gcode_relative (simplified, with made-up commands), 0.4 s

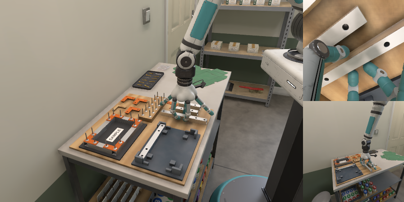R 481 -23 30, -1 0 -100, 38 93 0, 32, tips 0 -24 146, 112 -37 130, 14 20 146, -14 19 146, -112 -37 130. Base. Camera 576 779 560, 4 -87 -50, -100 -3 -3

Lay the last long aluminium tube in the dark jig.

G91 G1 X-0.9 Y-0.1 Z-0.6 A0.0 B0.0 C0.0 S23.6
M100 (thumb) 0.0 4.3 0.2
M100 (middle) -3.5 -4.5 -0.1
M100 (ring) 2.9 -3.0 0.0
